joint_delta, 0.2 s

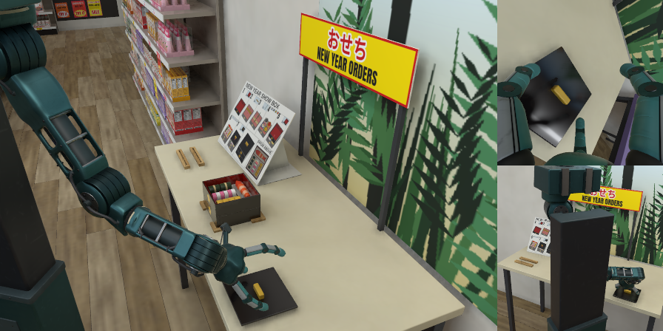R joints 103 26 55 41 -93 -7, 119 -513 71, 44 -63 -64, -52 -76 38, 136, tips 0 -76 153, 66 38 153, -66 38 153. Torso joints 830. Base. Camera -608 -672 810, 84 22 -49, 24 -97 -2

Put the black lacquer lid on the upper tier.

R500500500500500500483t500509500i491495500m510494500 B500500500
